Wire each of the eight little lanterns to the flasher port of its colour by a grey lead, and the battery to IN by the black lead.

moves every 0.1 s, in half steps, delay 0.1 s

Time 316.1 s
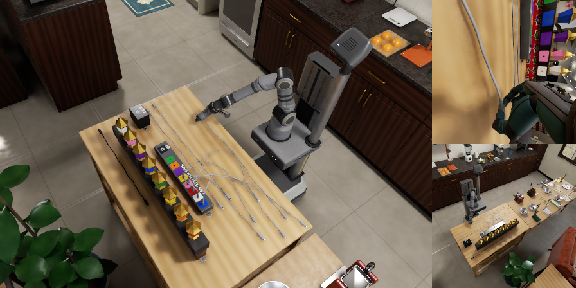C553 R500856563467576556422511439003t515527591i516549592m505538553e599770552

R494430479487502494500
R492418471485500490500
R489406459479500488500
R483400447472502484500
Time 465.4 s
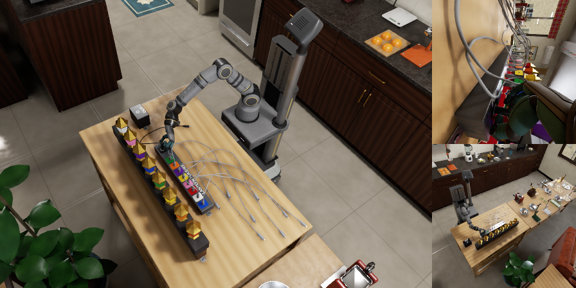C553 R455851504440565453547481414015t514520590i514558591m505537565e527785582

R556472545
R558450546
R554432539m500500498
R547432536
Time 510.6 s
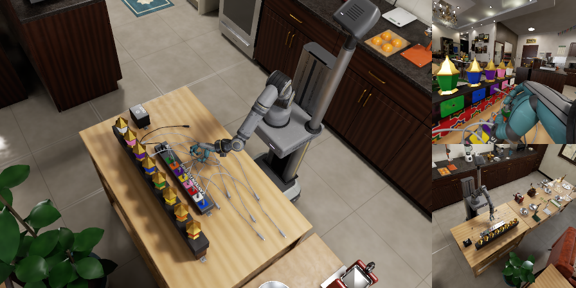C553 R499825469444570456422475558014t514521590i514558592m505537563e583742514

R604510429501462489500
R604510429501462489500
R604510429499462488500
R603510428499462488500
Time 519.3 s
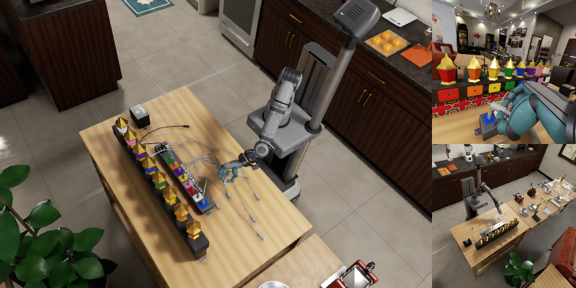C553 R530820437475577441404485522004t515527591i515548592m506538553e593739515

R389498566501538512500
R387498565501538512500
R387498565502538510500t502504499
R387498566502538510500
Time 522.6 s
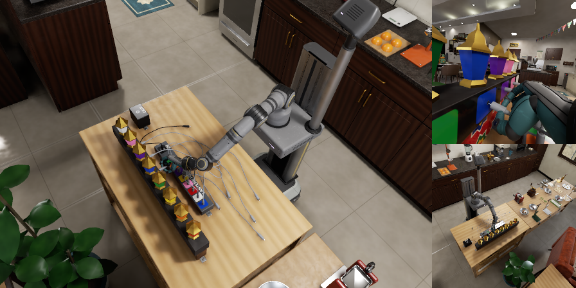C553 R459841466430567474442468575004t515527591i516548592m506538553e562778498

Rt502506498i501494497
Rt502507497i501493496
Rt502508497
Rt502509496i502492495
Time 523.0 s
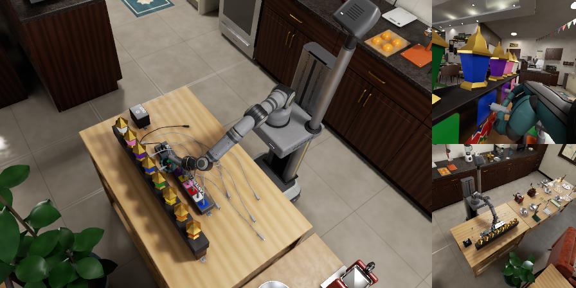C553 R459840466430567474442468575003t515527591i516548592m506538553e562778498

Ri502492495
R500500500497506501500t503515493i503486491m500500501
R501500498496514503500t503522487i503480484
Rt504525483i505477480
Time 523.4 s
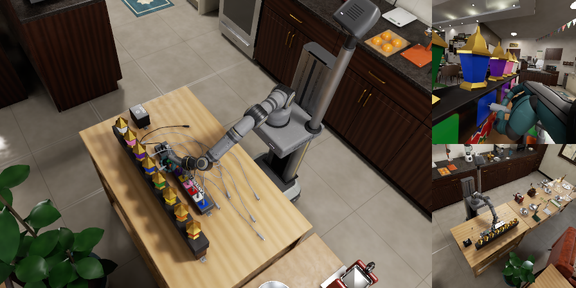C553 R459840466430567474442468575003t515528590i516548592m506538553e562778498

R498500499498510504500t504522486i505480483m500500499
R494500499498510504500t503518490i504483487
R492500498497514505500t503514493i503486490m500500498
R489498495496518504500t503517491i504484488m500500499
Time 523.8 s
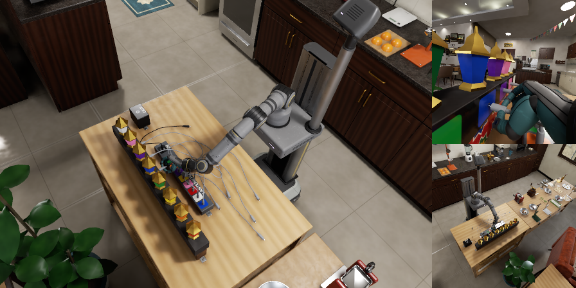C553 R459841465427565478448468579002t514528590i515548592m506538553e562781497

R489500495497516505500t504519489i504481486
R487500494t505522486i505479483
R487500496499506502500t506524484i506478481
R485498495t506526482i506476478
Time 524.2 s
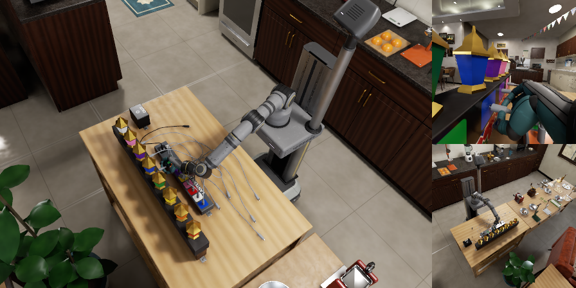C553 R458841465424563484456468584002t513528590i515548592m506538552e560788498

R483498494
hold
hold
hold
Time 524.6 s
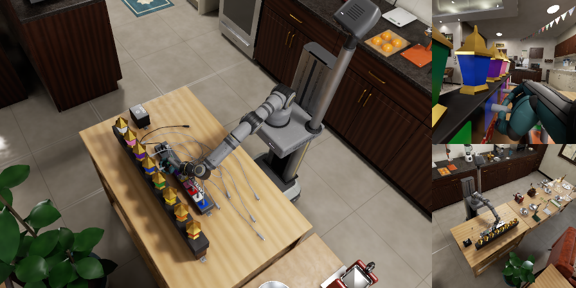C553 R457840464424563485457468585002t513528590i515548592m506538552e559790498

R490500497
hold
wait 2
R493500501
R496500503t506520488i505480485
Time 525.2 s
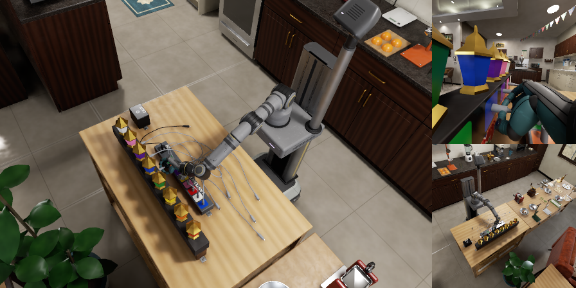C553 R457840464423563485457468585002t512529590i515548592m506538552e559791498

R498500504t502507497i501492496
Rt500499500i500501500
Rt500499500
Rt500498500i500502500
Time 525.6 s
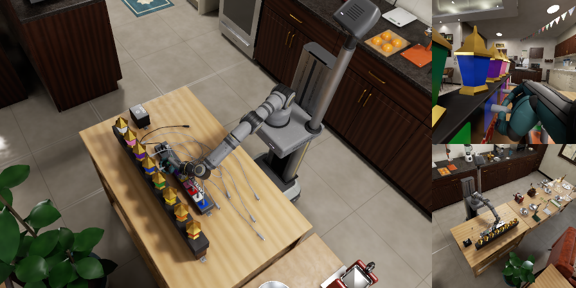C553 R457840464423562485457468585003t512527590i515549592m506538552e559789498

Rt500498500i500502500
Rt500494500i499507500m500500502
Rt501491500i499509499m500499505
Rt501494500
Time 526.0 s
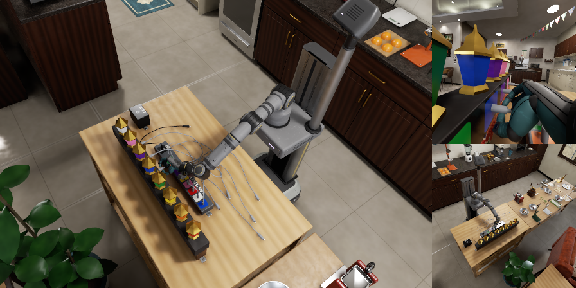C553 R457841464423563485457468585008t512525590i515552592m506538552e559790498

Rt502499501i500503500m500500505
R500498500t501502500m500500503
R508492502t501502500m500498506
R516482504m499499507
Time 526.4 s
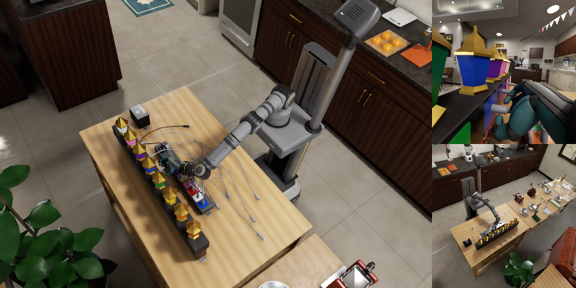C553 R457840464423563485457468585015t514520591i514558592m506537557e559789498

R533466510m499500506
R547452519m500502503
R559440529m500501500
R564436541m500501499
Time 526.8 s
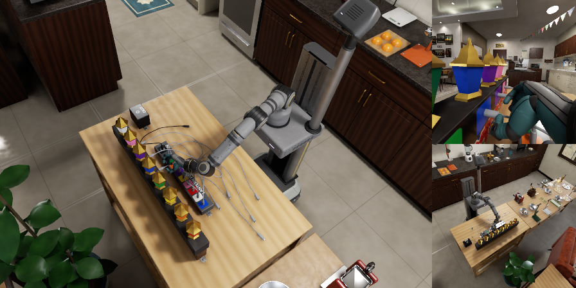C553 R463835466423562484457468585014t514521590i515558592m505536564e563780497

R563440545e558402513
R556448541m500500499
R541460534
R528470525
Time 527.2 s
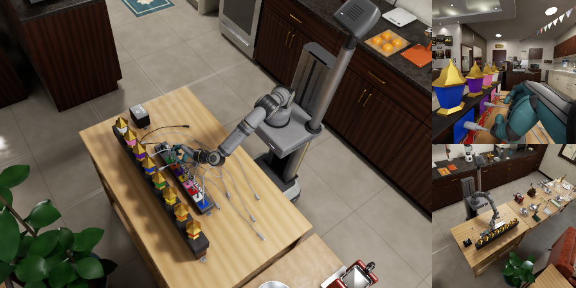C553 R473825473423562484457468585014t514521590i515558592m505537563e572763499

R515484514
R506492505
hold
hold
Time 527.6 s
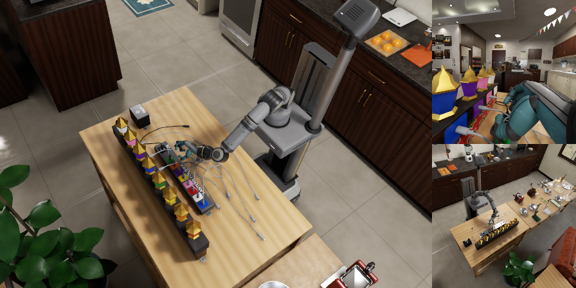C553 R476822475423562485457468585014t514521590i515558592m505537563e575758501

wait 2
B500506500
B500517500
B500531500
B500543500
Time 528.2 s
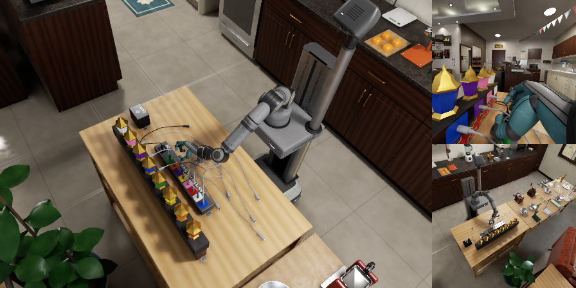C553 R477822474424563485457469585014t514521590i515558592m505537563e576758498

B500554500
B500562499
B499567499
B499570500
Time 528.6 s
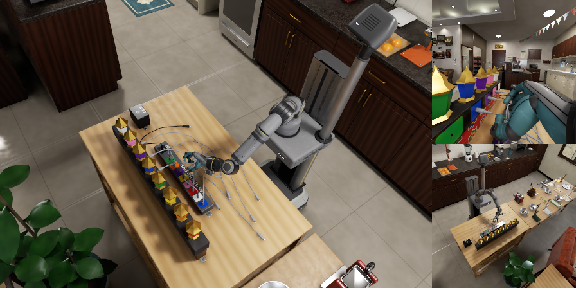C553 R487822460424563485457468585014t514521590i515558592m505537563e588758482

B499570500
B500567500
B500562499
B500554500
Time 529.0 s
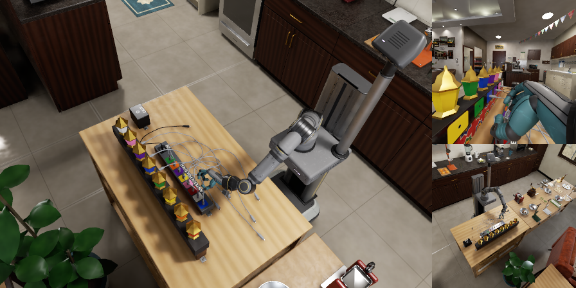C553 R503822437423563485457468585014t514521590i515558592m505537563e604758460

B500544500
B500532500
B500520500
hold
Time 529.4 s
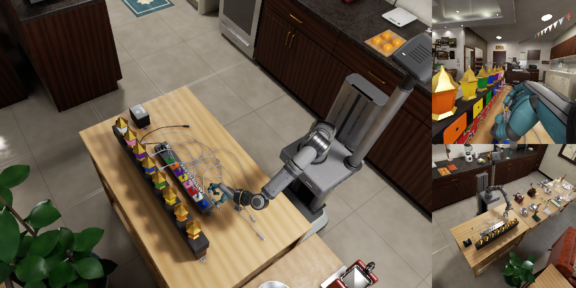C553 R515822420423562485457468585014t514521590i515558592m505537563e615758445

hold
hold
hold
hold
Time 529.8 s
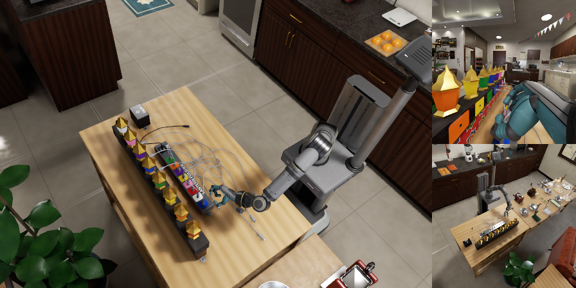C553 R516822418423563485457468585014t514521590i515558592m505537563e616758443

R499502502
R498512504e500514500
R498530504e500530500
R499548502e498548499
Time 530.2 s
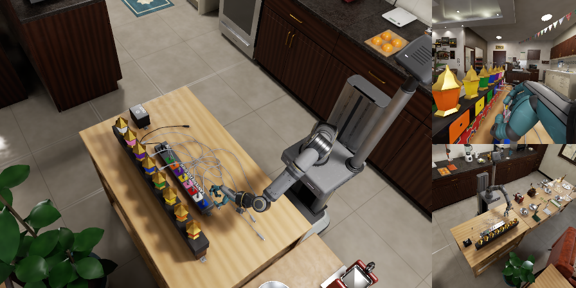C553 R517823418423563485457468585014t514521590i515558592m505537563e616758443

R500562500e497558496
R500562500e497558496
R499558502e499556497
R499552502e500552500
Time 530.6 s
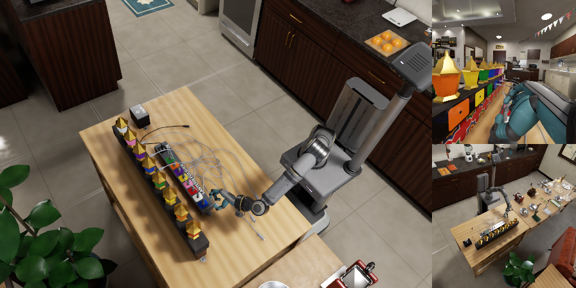C553 R517832418423563485457468585014t514521590i515558592m505537563e616767443

R499550502e500552500
R499542502e501548503
R499526502e503534504
hold
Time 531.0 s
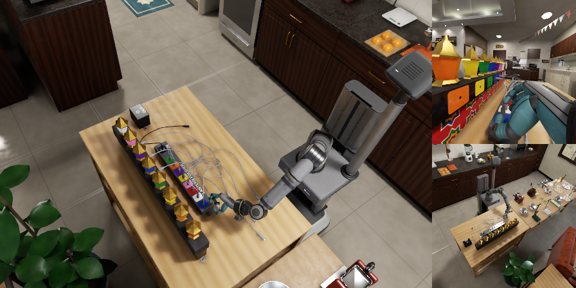C553 R517841418423563485457468585014t514521590i515558592m505537563e616776443

hold
hold
hold
hold
R503492504501496503500
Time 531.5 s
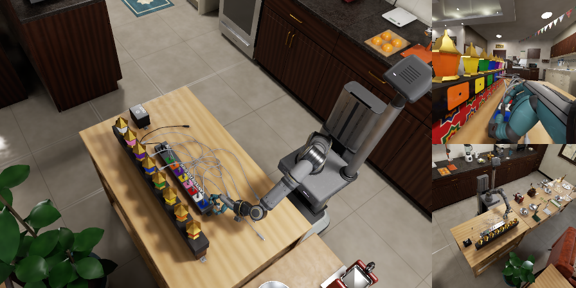C553 R517842418423563485457468585014t514521590i515558592m505537563e616778443

R509482509501490507500
R517468515503480513500
R525458521503472517500
R532450525505466521500
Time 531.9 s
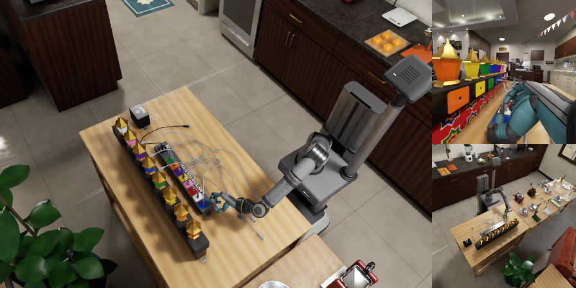C553 R518840419422560482454466582014t514521590i515558592m505537563e618775444

R535444528505464521500
R537442529506462523500
R535440528506462523500
R535444528505460522500
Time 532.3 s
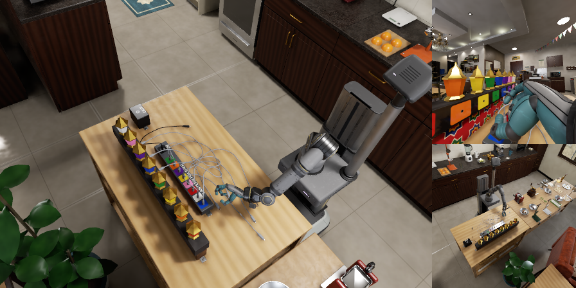C553 R523830423421551467443458571014t514521590i515558592m505537563e626766450

R535448528505458522500
R536454531504456520500
R536462531503456517500
R538470532503456513500
